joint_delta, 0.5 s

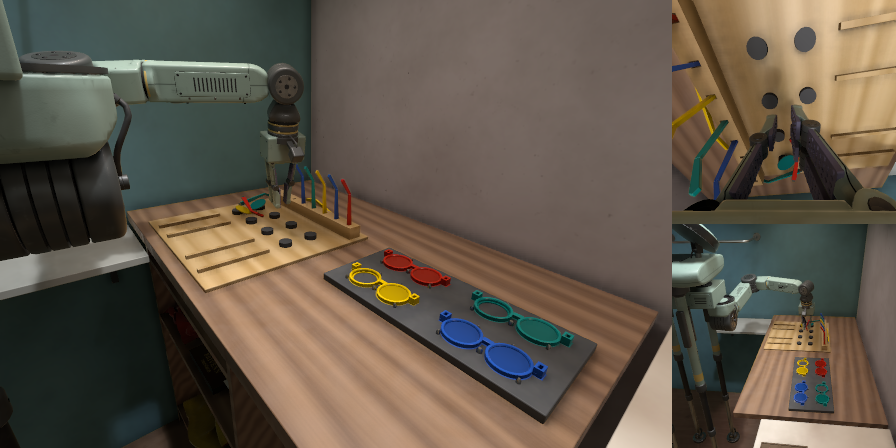R joints -83 103 84 111 85 93 75, 645 243 888, 4 16 -99, -97 22 0, 17. Torso joints 617. Base. Camera 207 -403 1135, 64 67 -37, 73 -68 3

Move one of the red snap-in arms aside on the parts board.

R465493527375569483691500 T501 B500500500
